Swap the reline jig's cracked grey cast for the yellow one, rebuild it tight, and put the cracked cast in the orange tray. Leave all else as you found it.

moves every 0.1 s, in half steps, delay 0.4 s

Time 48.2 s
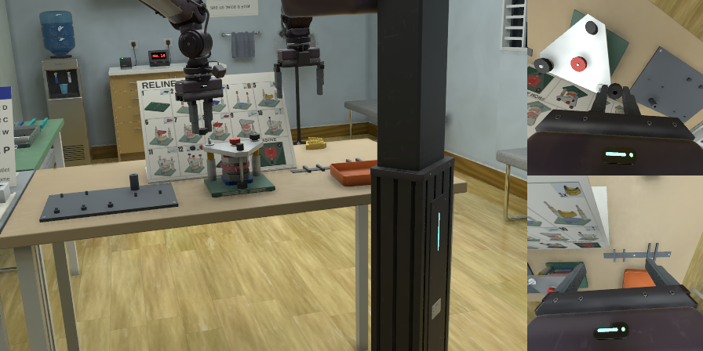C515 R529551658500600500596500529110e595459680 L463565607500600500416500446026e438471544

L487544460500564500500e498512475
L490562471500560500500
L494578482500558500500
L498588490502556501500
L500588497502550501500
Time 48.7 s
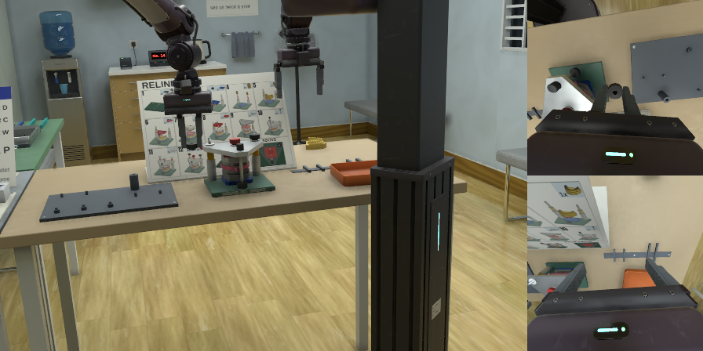C515 R529551658500600500596500529110e595459680 L458572593500600500400500505026e435468532

L501572498502534501500
L501550498502518501500
L501530496
L501514496
L500504497500500500500
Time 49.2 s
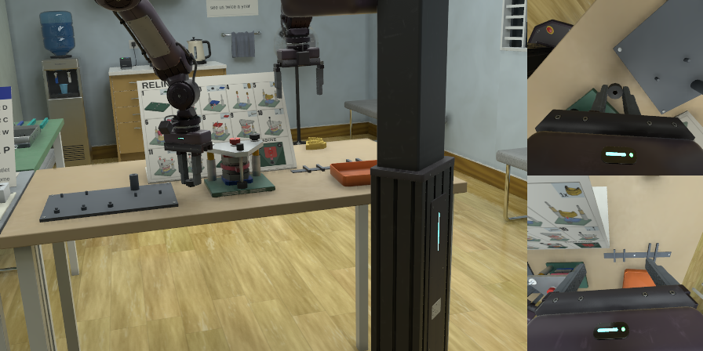C515 R529551658500600500596500529110e595459680 L457595590501600500416501554026e438477535

hold
hold
L500500497
hold
hold
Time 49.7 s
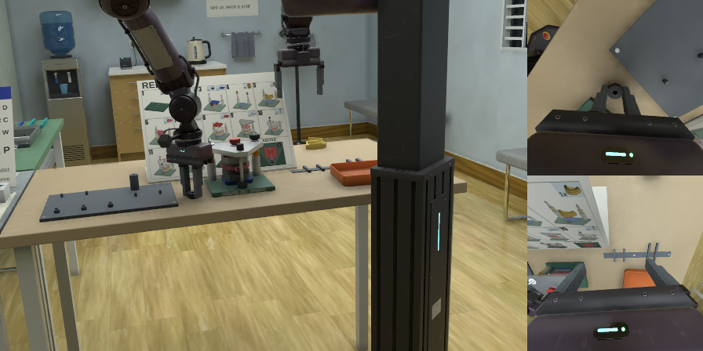C515 R530551658500600500596500529110e595459680 L457601590500600500418500558026e440481537

hold
hold
hold
hold
hold
L500498497500500500518
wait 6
L501500498
hold
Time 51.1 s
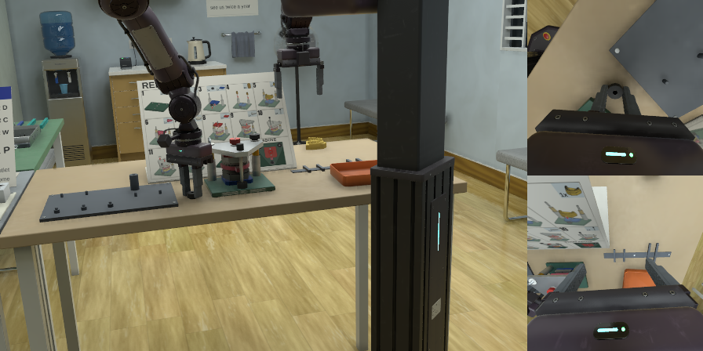C515 R529551658500600500596500529110e595459680 L457601590500600500419500558033e440481537

hold
L501494498
L500478497
R498500496500504500460 L498458499
R489502485500524500460 L497434497
R476506472500548500460 L493416496500504500500
R464512459500572500460 L480412493500514500500e480442478
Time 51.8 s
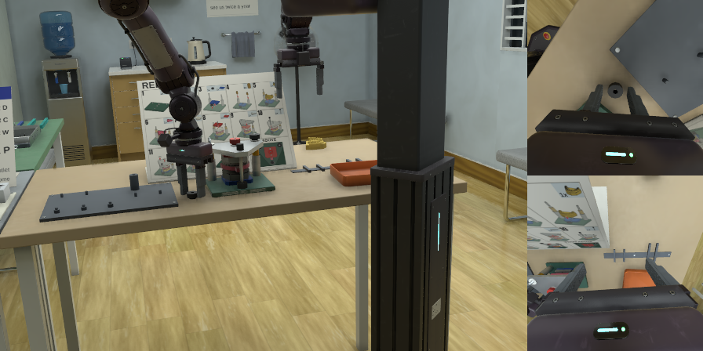C515 R529551658500600500596500529110e595459680 L458600590500600500419500558044e440481537

R453514450500590500460e423508508 L462416489500526500500
R449514446502598501464e414502506 L442428488500536500500
R450514447503600500500e411502500 L429438485498544499500
R451516446500600500500e417508496 L425442484498548499500
R453516447500600500500e417506490 L426444485500548500500
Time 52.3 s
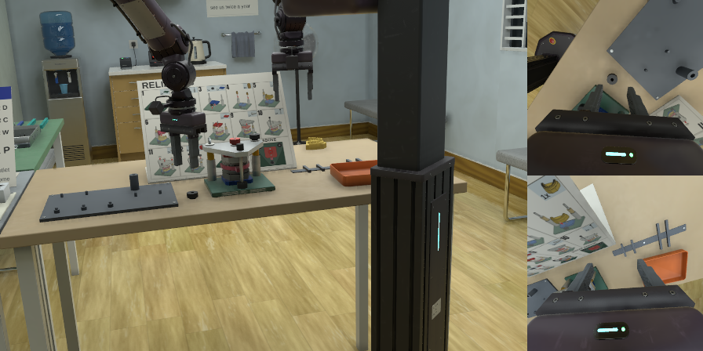C515 R523554652500600499599500486073e588461681 L454579589500600500423499564044e435470531

R453516447500600500500e419512484 L429448485500546500500
R453514447500600500500e423512480 L435454487500542500500
R455516448500598500500e428514476 L451464490500532500500
R458514454502592501500e440520475 L470476493500520500500
R467510464500572503500 L485488496500510500500
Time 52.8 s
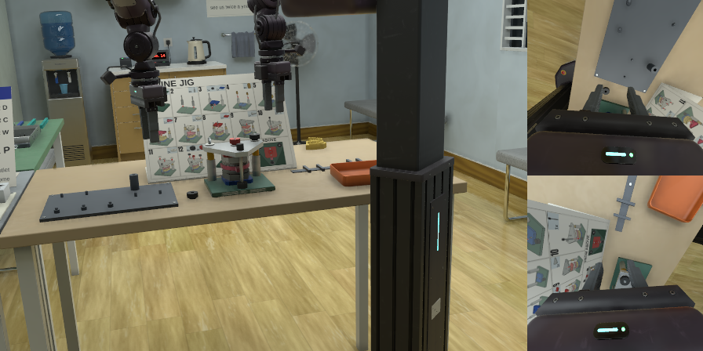C515 R509559637500600500545500411044e564462680 L434563585500600500457500590044e432455523

R479506475499550502500
R492504488500526500500
R500500497500508500500 L504498501
hold
hold
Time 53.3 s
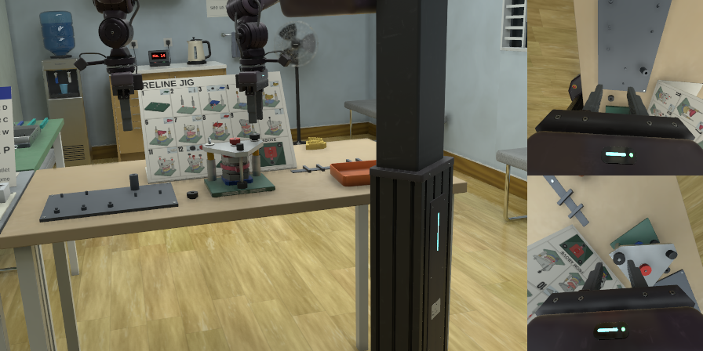C515 R498563625500600500467501406044e547467674 L423556583501600500478500598044e432449519

hold
hold
L504498501
R506498500
L504498501
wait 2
